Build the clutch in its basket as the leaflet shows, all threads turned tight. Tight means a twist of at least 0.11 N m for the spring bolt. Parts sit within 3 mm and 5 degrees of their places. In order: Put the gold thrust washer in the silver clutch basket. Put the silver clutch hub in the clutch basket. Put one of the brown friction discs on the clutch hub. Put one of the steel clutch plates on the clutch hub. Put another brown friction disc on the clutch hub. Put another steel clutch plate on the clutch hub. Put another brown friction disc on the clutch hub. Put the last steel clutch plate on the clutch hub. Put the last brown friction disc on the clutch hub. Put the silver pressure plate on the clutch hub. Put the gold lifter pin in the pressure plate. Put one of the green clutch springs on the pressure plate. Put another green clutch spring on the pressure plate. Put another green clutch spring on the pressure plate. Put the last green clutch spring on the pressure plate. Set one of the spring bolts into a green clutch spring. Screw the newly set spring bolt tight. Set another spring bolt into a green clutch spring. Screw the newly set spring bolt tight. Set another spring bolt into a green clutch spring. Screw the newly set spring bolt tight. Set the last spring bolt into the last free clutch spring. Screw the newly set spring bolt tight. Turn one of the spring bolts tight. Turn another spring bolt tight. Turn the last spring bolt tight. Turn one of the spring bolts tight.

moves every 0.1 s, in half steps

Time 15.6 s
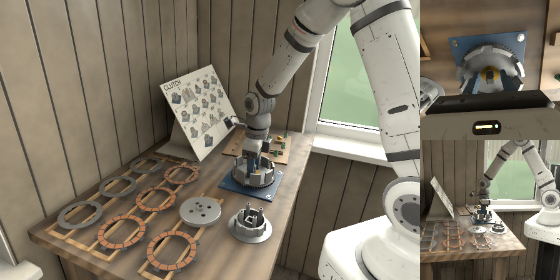C526 R534621436500600500542500591047e566488387

R500448500
R500420498
R500410490500502500509
R493424462500504500500
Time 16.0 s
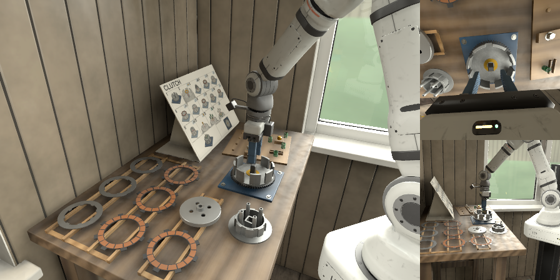C526 R534607435500600500543500590047e572483379

R487450428500506500518
R483480405500508500500
R482496399500508500510
R483504397498510500500
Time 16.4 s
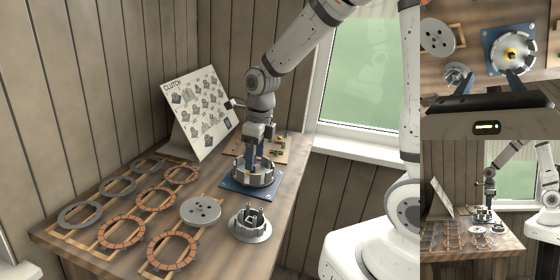C526 R531600416500600501548499588074e576478365

R483504395498510500510
R481502395500508500500
R481504397500508502509
R482514401498508502500
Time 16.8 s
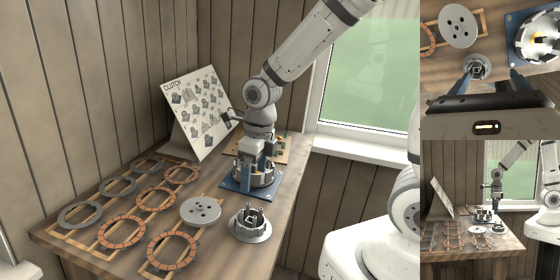C526 R528601394500600501554499584092e579475355

R485528410498508500500
R489546439
R493556470
R497542493498502502500
